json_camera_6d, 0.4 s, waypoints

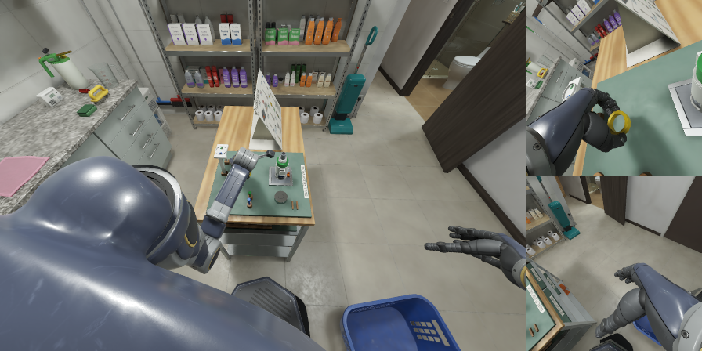R 430 150 417, -39 12 91, 90 -16 40, 96, tips 15 -12 123, 21 106 124, 4 106 125, -13 107 122, -28 104 102. L -83 -17 802, 0 60 80, 36 75 -56, 43, tips 15 -16 124, 24 -73 125, 6 -74 125, -10 -41 58, -21 -40 52. Head 32 53. Camera 727, -1 -60 -80
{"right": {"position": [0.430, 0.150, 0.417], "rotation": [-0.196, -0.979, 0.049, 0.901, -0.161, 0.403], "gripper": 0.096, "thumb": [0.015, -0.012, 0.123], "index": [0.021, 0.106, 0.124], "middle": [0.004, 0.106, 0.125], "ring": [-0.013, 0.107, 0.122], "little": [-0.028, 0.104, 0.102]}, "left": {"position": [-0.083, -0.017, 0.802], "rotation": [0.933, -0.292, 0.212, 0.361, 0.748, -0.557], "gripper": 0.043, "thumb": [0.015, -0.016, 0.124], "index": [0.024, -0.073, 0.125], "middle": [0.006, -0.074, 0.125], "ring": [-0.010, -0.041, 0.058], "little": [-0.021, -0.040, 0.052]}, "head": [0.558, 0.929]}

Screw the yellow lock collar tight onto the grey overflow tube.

{"right": {"position": [0.429, 0.150, 0.416], "rotation": [-0.193, -0.980, 0.049, 0.902, -0.158, 0.401], "gripper": 0.096, "thumb": [0.015, -0.012, 0.123], "index": [0.021, 0.106, 0.124], "middle": [0.004, 0.106, 0.125], "ring": [-0.013, 0.107, 0.122], "little": [-0.028, 0.104, 0.102]}, "left": {"position": [-0.021, -0.064, 0.760], "rotation": [0.792, -0.491, 0.363, 0.611, 0.631, -0.478], "gripper": 0.029, "thumb": [0.017, -0.040, 0.119], "index": [0.023, -0.062, 0.123], "middle": [0.006, -0.062, 0.122], "ring": [-0.010, -0.041, 0.057], "little": [-0.021, -0.041, 0.051]}, "head": [0.554, 0.929]}
